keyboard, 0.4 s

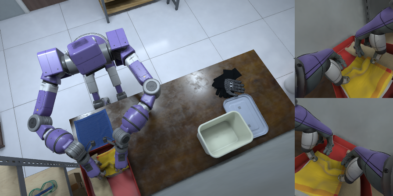R -257 1130 8, 19 98 3, 41 -6 -91, 32, tips 15 23 124, 24 70 125, 6 71 126, -10 41 66. L -165 1130 34, -18 98 -8, -13 6 99, 31, tips 15 -24 124, 23 -70 125, 6 -70 125, -10 -40 66. Base. Camera 1200, 0 94 35, 100 0 0

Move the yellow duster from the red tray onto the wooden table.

R> d2 r4 s7 z11 thumb 0 -5 0 index 0 5 0 middle 0 5 0 L> d2 r4 s7 z12 thumb 0 5 0 index 0 -5 0 middle 0 -6 0
